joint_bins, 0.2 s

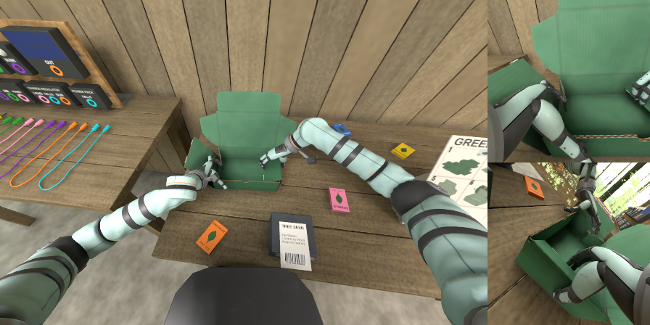R joints 56 42 -46 84 111 -80 -27, 519 -113 47, 1 -2 -100, 4 100 -2, 49, tips 13 14 105, 18 75 104, 4 75 104. L joints 31 40 -44 119 29 -71 120, 485 76 53, 21 -63 -75, -95 -32 0, 81, tips 13 31 89, 9 -117 76, 13 -80 98. Torso joints 222. Base. Head 0 44. Camera 148 3 558, 61 0 -79, 0 -100 0

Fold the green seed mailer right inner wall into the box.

128 128 128 128 128 128 128 108 128 128 128 128 128 128 128 128 128 128 128 128 128 128 128 128 255 128 128 128 142 129 137 122 107 124 128 128 128 128 128 128
